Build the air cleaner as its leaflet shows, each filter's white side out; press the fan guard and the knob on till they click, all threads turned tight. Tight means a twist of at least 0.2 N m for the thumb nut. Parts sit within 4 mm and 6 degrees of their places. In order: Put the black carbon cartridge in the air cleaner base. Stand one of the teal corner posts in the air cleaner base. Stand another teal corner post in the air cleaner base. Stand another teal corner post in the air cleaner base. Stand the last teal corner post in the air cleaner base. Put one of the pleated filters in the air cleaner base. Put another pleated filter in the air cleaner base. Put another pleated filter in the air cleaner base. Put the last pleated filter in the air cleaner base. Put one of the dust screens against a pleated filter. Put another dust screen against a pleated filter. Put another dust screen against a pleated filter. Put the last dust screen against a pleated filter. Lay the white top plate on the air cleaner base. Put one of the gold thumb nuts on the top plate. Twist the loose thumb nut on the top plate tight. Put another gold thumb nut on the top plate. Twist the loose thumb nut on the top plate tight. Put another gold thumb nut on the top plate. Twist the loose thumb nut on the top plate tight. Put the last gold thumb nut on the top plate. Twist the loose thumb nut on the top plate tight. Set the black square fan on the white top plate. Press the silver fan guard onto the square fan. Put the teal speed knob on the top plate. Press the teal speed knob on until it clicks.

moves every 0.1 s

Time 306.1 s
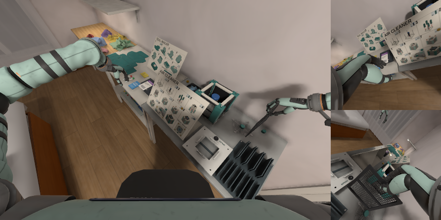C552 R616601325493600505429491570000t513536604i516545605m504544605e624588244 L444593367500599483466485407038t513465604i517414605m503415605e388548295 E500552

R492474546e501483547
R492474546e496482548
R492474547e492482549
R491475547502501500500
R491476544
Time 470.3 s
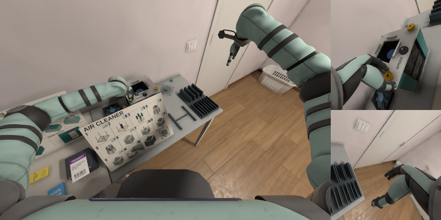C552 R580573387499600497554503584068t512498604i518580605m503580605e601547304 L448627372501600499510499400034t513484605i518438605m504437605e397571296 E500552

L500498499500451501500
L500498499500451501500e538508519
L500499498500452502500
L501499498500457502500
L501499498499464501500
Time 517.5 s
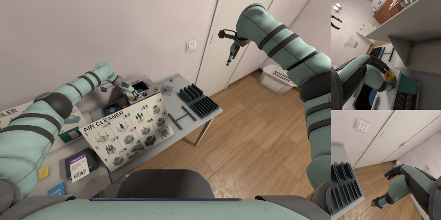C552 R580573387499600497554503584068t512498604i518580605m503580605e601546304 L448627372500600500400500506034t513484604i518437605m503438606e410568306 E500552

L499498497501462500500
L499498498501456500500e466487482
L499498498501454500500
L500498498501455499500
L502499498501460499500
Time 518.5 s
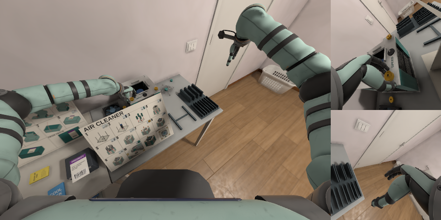C552 R580573387499600497554503584068t512498604i518580605m503580605e601547304 L447628372500600500455500411034t513484604i518437605m503438606e393557298 E500552

Lt499496500i499504500m500504500
Lt499490500i499509500m500506500
Lt500495500i500505500m500506500
Lt500495500i500506500m500506500
Lt500498500i500501500m500505500
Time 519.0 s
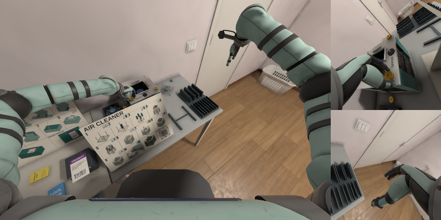C552 R580573387499600497554503584068t512498604i518580605m503580605e601547304 L447628372500600500455500411022t513478605i518443606m503444606e393557298 E500552

Lt501488496i500509497m500504498
Lt503476491i499517494m500506496
Lt504469486i499522491m501509495
hold
L501498499t503470486i499523491
Lm500508497
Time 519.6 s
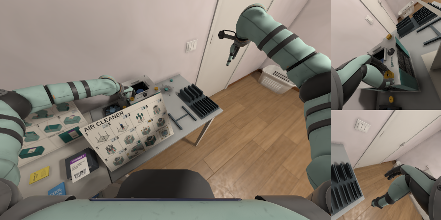C552 R580573387500600497554503584068t512498604i518580605m503580605e601547304 L448628372500600500455500411016t513475604i516445605m504448604e393557298 E500552

hold
L501498499500501500500
L501498499500505500500
L501498499500509500500t503472488i504522492m501507498
L501498499500512500500t503473488i504521492m501506498
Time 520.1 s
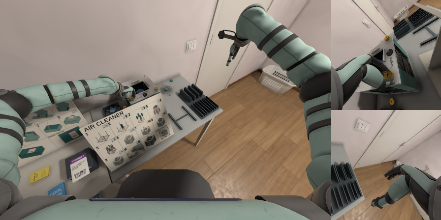C552 R580573387500600497554503584068t512498604i518580605m503580605e601547304 L448628372500600500447500415016t513475604i519445605m503448604e393557298 E500552

L502498498500514500500t501474489i501520492
L503498497500515500500t501477491i497517494m500504499
L503498497500514500500t501479492i497516495m500503499
L503498496500513500500t500481493i499515495m500502499
L503498496500511500500t499482494i499514495
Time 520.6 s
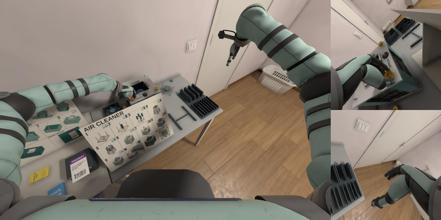C552 R580573387500600497554503584068t512498604i518580605m503580605e601547304 L448628372500600500428500431016t514475604i518444606m503448605e394559298 E500552

L503499497500507500500t499483494m501502499
Li499516495
L503498496t499479492i500517494
Lt499476490i500520492m500504498
L503498497500502500500t500473489i500522492m500505498
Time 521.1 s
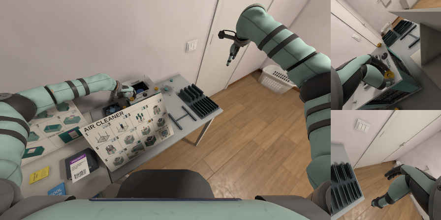C552 R580573387500600497554503584068t512498604i518580605m503580605e601547303 L448628372500600500425500433016t514475604i518444605m503449604e394560297 E500552

L503498496500506500500t500473488
L503498496500510500500t500472488
L503498497500512500500t501474489i496519493m501505498
L503498497500513500500t500477490i495517493
L503498497500514500500t500479492i496516494m502504498
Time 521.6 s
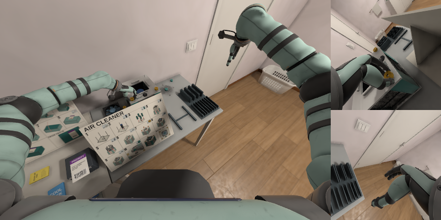C552 R580573387500600497554503584068t512498604i518580605m503580605e601547304 L448628372500600501415500447016t513475604i518445606m502447605e396563298 E500552

L502498497500515500500t499480493i499515495
L502498497500513500500t498481493m502504498
L501499497500510500500m501507498
L501498498500506500500
L501498498t498479492
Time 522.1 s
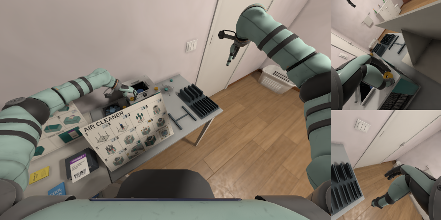C552 R580573387500600497554503584068t512498604i518580605m503580605e601547304 L448628371501600501406501465016t514475604i518447605m503446605e398566299 E500552

hold
hold
L501498498500505501500t498480492i499512495
L500498498500510501500
L500498498500512500500t497481493
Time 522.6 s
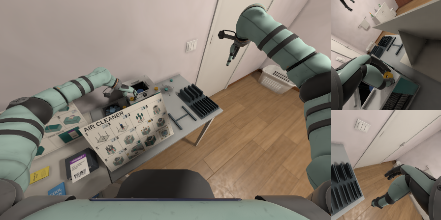C552 R580573387500600497554503584068t512498604i518580605m503580605e601547304 L448628371500600501404500473016t515475604i518447605m503446605e400567300 E500552

L500498498500513500500t497479492i499514495m501507497
L500498498500514500500t497476490i499516494m501508496
L500498498500514500500
L500498498500513500500t496476490i498515494m501510496
L500498499500511501500
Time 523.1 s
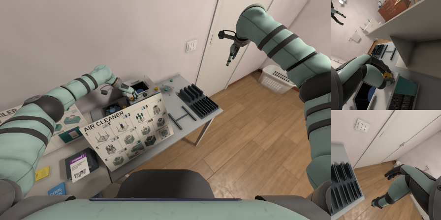C552 R580573387500600497554503584068t512498604i518580605m503580605e601547304 L448628371501600500400501496013t516473604i519450604m504444605e406568304 E500552

L500498500500506501500i498511495m500512495
hold
hold
L500498502t496483493i499508497m501508497
L500498503t498494498i500503499m501503499
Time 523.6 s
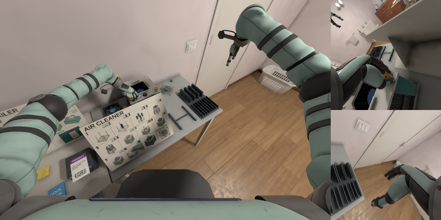C552 R580573388499600497554503584068t512498604i518580605m503580605e601547305 L448628371500600500400500501013t515473604i518450604m503445605e409568306 E500552

L500497504t500501500i501500500m500499500
L500498504500497500500i500499500m500499500
L500498503500486500500t498501500i499499500m500498500e488496496
L499498502500474500500t497501500i499499500m500498500
L499498501501465500500t496505500i499496500m500495500
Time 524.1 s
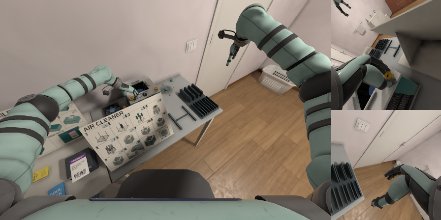C552 R580573388499600497554503584068t512498604i518580605m503580605e600547304 L448627372499600499403499474022t518478604i518445605m503442605e404567303 E500552

L499498499501460500500t495507500i500493500m500495500
L499498498501458500500t494507500i499491500
L500498498501458500500t497504500i500494500e488472497
L501498497500463499500t499501500i500498500
L501498498500470499500
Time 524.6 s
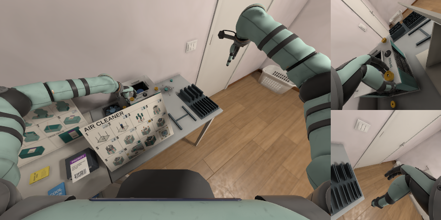C552 R580573387499600497554503584068t512498604i518580605m503580605e601547304 L448628372499600499446499416035t512485604i518437605m503437605e394555299 E500552

L501498499501482499500
L500498499501493499500
L499499499
hold
Lt500497500i500502501m500503500
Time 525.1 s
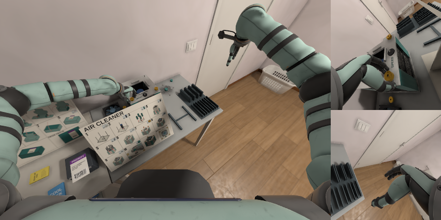C552 R580573387500600497554503584068t512498604i518580605m503580605e601547304 L448628372500600500456500410034t512484604i518437605m503437605e394554299 E500552

Lt500491500i500507501m500509500
Lt500494500m500506500
Lt501490498i500506498m500504499
Lt502478493i499513495m500507497
Lt504467486i499520492m500510496
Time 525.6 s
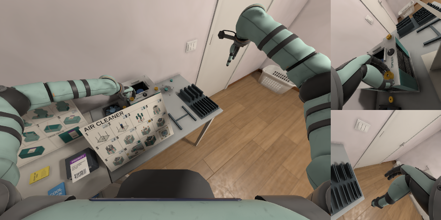C552 R580573387499600497554503584068t512498604i518580605m503580605e601547304 L448628372500600500455500410018t512476604i518445604m503446604e394555299 E500552

Lt505467484i499521492m501510496
Lt506467484i499522491m501511496
Lt506467484
hold
L500499499500501500500
L500499499500504500500
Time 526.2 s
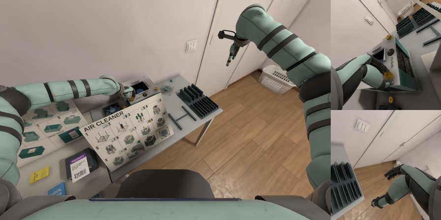C552 R580573387499600497554503584068t512498604i518580605m503580605e601547304 L448628372500600500455500411017t511475604i515445604m504447605e394555299 E500552

L500498499500508500500
L500498499500512500500
L500498499501514500500
L501498499501514500500
L501498498500514500500
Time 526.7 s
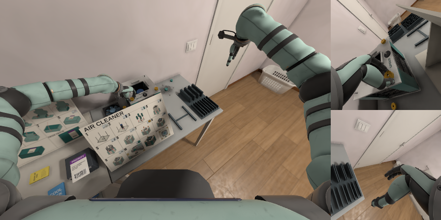C552 R580573387500600497554503584068t512498604i518580605m503580605e601547304 L448628372500600500436500423016t514475604i514445604m503448604e394556299 E500552

L501499498500513500500t501469485i502520492m500507496
L502499498500511500500t501467484i502523491m500509496
L502498498500506500500t499470486i503521492m501507497
L502498498t499467484i503524490m501507497
Lt498468484
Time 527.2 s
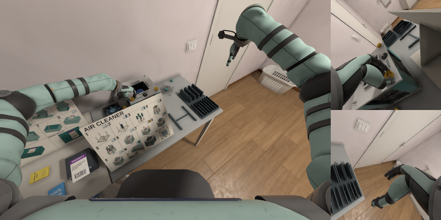C552 R580573387500600497554503584068t512498604i518580605m503580605e601547304 L448628372500600500425500434015t516474604i520444605m503449604e395559298 E500552

Lt498469485i497522491
L502498498500501500500t498472487i494514495
L502498499500505500500t499474489i495513495
L501499500500509500500t500475489i498515494
L501499500500511500500t499476490
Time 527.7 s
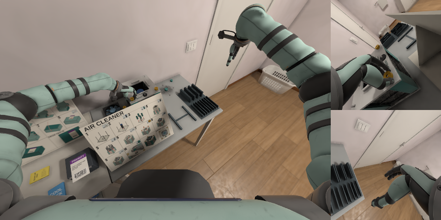C552 R580573388500600497554503584068t512498604i518580605m503580605e601547304 L448628372500600500421500439015t514474604i519446605m501446605e395560299 E500552

L501499499500513500500t498477490i498514494m502509496
L501498499500514500500t498476490i498515494
L501498499500514501500t497475489i498516494
L502498498500512501500t497471486i499520492m503510495
L501498498501510500500t496469484i499521491m503511495
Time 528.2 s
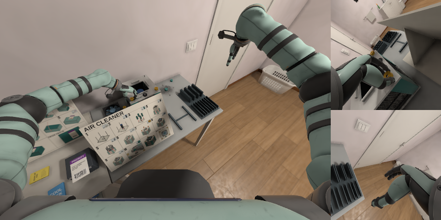C552 R580573387500600497554503584068t512498604i518580605m503580605e601547304 L448628371500600500409500460015t516474604i518447605m502446605e398564300 E500552

L500499499501507500500
Li497517492m501513494
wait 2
L500498499t496484494i499509497m501506497
Lt500501500i501500500m501500500
Li501499500m500499500
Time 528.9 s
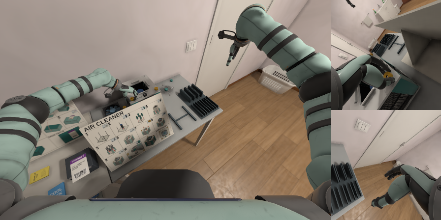C552 R580573388499600497554503584068t512498604i518580605m503580605e601547304 L448628372500600501406500465015t516474604i520447604m503446605e399565300 E500552

Lt500501500i500499500m500499500
Lt499501500i500498500m500498500
Lt499502500i500498500m500497500
Lt497510500i499491500m500491500
Lt497510500
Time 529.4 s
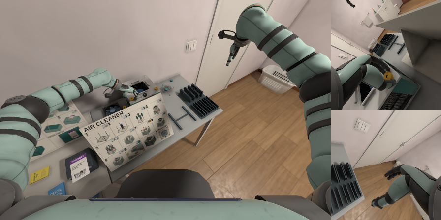C552 R580573387499600497554503584068t512498604i518580605m503580605e601547304 L448628371500600501406500465025t516479604i520443605m503440605e399565300 E500552

Lt497507500i498493500m500495500
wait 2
L500498499
hold
Lt499500500
L500495499
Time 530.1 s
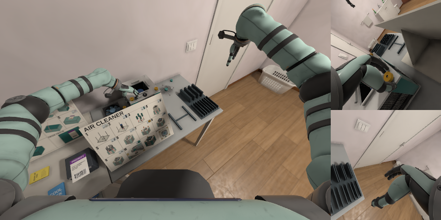C552 R580573387499600497554503584068t512498604i518580605m503580605e601547304 L448628372500600501406500465038t513486604i518436605m503436605e399565300 E500552

L500490498e500492503
L501481497
L503470495
L506461491499501500500
L510455486499502500500
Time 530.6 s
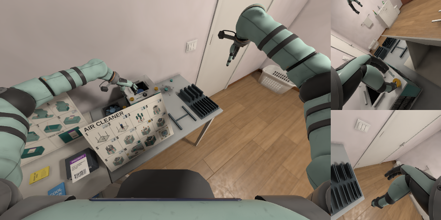C552 R580573387499600497554503584068t512498604i518580605m503580605e601547304 L450613369500600500406500466038t513486604i518436605m503436605e395557300 E500552

L514452482500503500500
L516452478500503500500
L518453476499504500500e495472497
L519453475499504499500
L519453475499504499500
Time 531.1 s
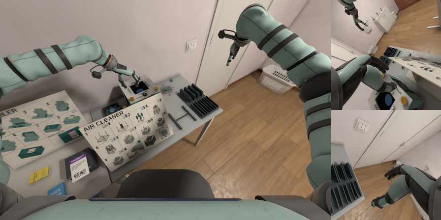C552 R580573387499600497554503584068t512498604i518580605m503580605e601547304 L459587357500600501404500472038t513486604i518436605m503436605e390541296 E500552

L519453475499504500500
L518453475499504500500
L519453475499504499500
L519453476499504500500
L519453476499504500500e507474499
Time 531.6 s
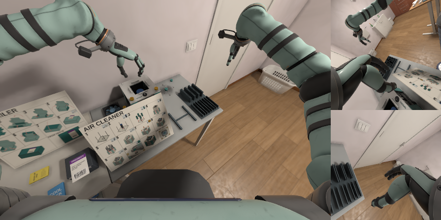C552 R580573387500600497554503584068t512498604i518580605m503580605e601547304 L469562345499600500402500479038t513486604i518436605m503436605e391528295 E500552

L517456477500503499500
L515462479500503500500
L511471484
L507481490
L503489494499501499500
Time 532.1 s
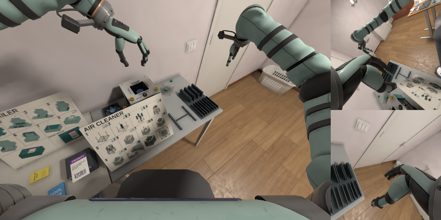C552 R580573388499600497554503584068t512498604i518580605m503580605e600547304 L475547337499600500402500482038t513486604i518436605m503436605e394519294 E500552

L501495497
hold
hold
hold
B497502497
B488507488
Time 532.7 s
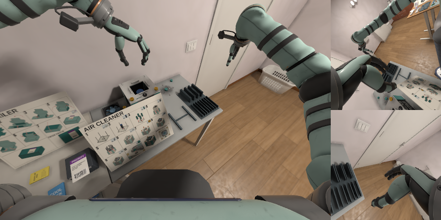C552 R580574387499600497554503584068t512498604i518580605m503580605e600547303 L476547336500600500401500483038t513486604i518436605m503436605e394518293 E500552

B476514476
B465521465
B457526457
B452529451
B451530449
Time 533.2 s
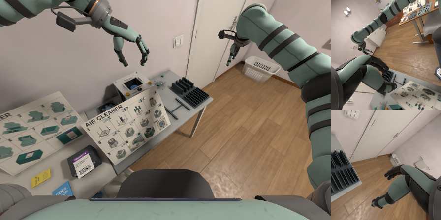C552 R579573387499600497554503584068t512498604i518580605m503580605e601547303 L475546335500600500401500483038t513486604i518436605m503436605e393518293 E500552

L499500503500500500500 B453529451
B458526458
B467520466
L500501504 B478513477
B490506490
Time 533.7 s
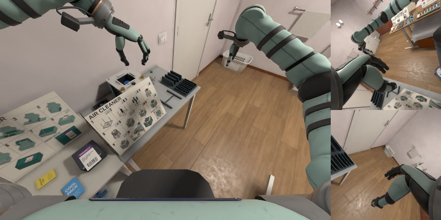C552 R580572388500600497554502584068t512498604i518580605m503580605e601547307 L476546337500600500401500483038t513486604i518436605m503436605e395519296 E500552

hold
hold
hold
hold
hold
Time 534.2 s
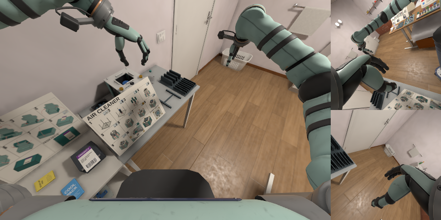C552 R580574387499600496554504584068t512498604i518580605m503580605e600547303 L475547336500600500401500483038t513486604i518436605m503436605e393518293 E500552

hold
hold
hold
hold
hold
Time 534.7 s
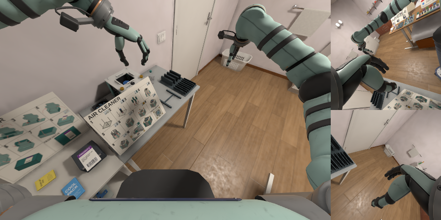C552 R580573388499600497554503584068t512498604i518580605m503580605e601547305 L476547336500600500401500483038t513486604i518436605m503436605e394519294 E500552

R500500498 L500501498
R500504497e499508501 L499504497e500512504
R499509497e499515503 L499509497e501521506
R499515499e499520503 L499515499e501525506
R500519500e499522504 L500519501e501527506
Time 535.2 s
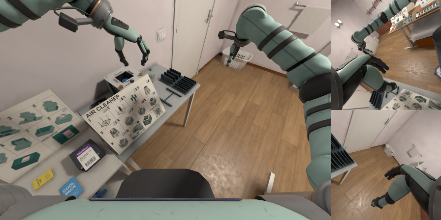C552 R580574387500600497554503584068t512498604i518580605m503580605e601549304 L476547335500600500401500483038t513486604i518436605m503436605e394522295 E500552

R500521500e500523503 L500521501e500527506
R500523499e501524503 L500523499e499527505
R500520498500500500500e501522503 L500520498e499526505
R500517498e500520504 L500517498e500523505
R499514498e500518504 L500515498e500520505
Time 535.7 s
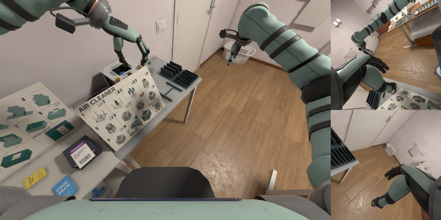C554 R580575384500600496554503584068t512498604i518580605m503580605e602549301 L476548332500600500401500483038t513486604i518436605m503436605e393524294 E500552

R499515499e500518504 L499516499499500500500e500520505
R500516499e501518504 L499516499e500520505
R500516499e501519504 L500516499e500521505
R500515499e501519504 L500515499e500520505
R500515499e501518504 L500515499e500520505
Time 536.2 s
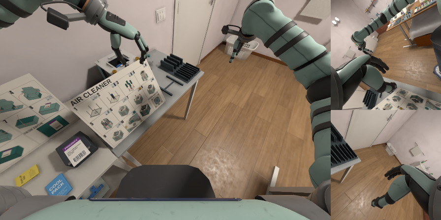C555 R580575380500600497554503584068t512498604i518580605m503580605e604550299 L476548329500600499401500483038t513486604i518436605m503436605e392526293 E500552

R500515498499500500500e501518504 L500515499e500520505
R500516498e502518504 L500516499e500520506
R500519499e503520504 L500519499e499523506
R499519499e503522505 L500519499e499524507
R500518499e503523505 L499519499e499525507
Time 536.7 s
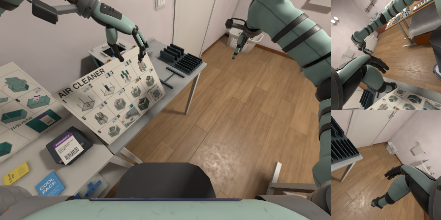C558 R580574376500600496554504584068t512498604i518580605m503580605e606549296 L476546325500600499401500483038t513486604i518436605m503436605e391526290 E500552

R500519499e503522505 L499519499e499525507
R499519499e503521505 L500520499e499524507
R500519498e503521505 L500519498e499524508
R500517499e503520505 L500517498e499523507
R500517499e503520505 L500518499e499523508
